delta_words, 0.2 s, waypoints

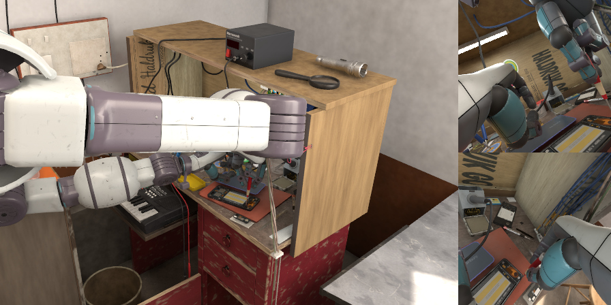R 81 727 1165, 1 100 4, 97 0 -23, 0, tips 22 42 152, 24 70 155, 9 56 79. L 45 762 1290, 70 66 28, -54 74 -39, 0, tips 24 -45 133, 27 -71 136, 9 -54 93. Base. Camera 1592, 1 47 88, 100 -3 0

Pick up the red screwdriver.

R right 0 tipright 1 close 1t501505499i501495498m500500501 L right 0 tipaway 0t500500500i500500500m500500500 B500500500
